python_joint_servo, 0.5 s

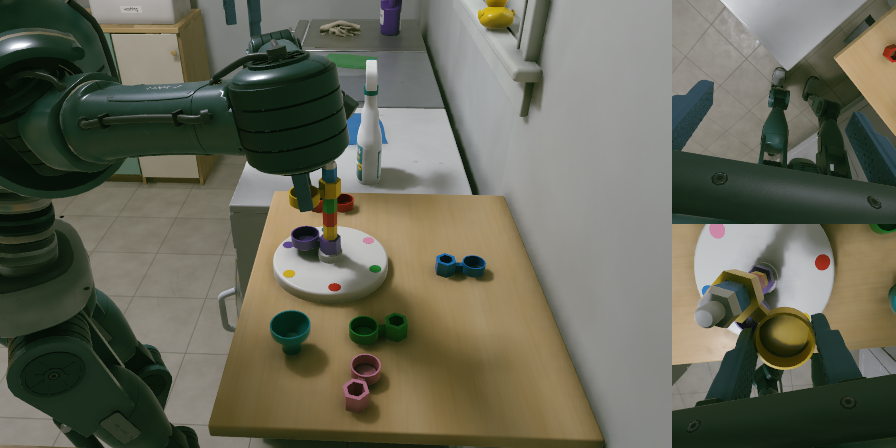R joints 114 60 -111 133 -90 83 99, 356 -227 158, 13 -7 -99, -46 -89 0, 45. L joints 123 41 -102 96 -65 97 -125, 447 185 311, 0 0 -100, 0 -100 0, 110. Torso joints 476. Base. Camera 26 -864 573, 43 72 -55, 86 -52 0
right.servo_j([1.990, 1.039, -1.945, 2.324, -1.574, 1.446, 1.734])
right.gripper.move(0.045)
left.servo_j([2.143, 0.711, -1.774, 1.681, -1.126, 1.701, -2.186])
left.gripper.move(0.110)
torso.move(0.476)
base.move(0.000, 0.000, 0.000)

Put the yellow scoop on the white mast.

right.servo_j([1.837, 1.002, -2.075, 2.310, -1.810, 1.299, 1.807])
right.gripper.move(0.035)
left.servo_j([2.147, 0.709, -1.771, 1.676, -1.122, 1.707, -2.187])
torso.move(0.473)
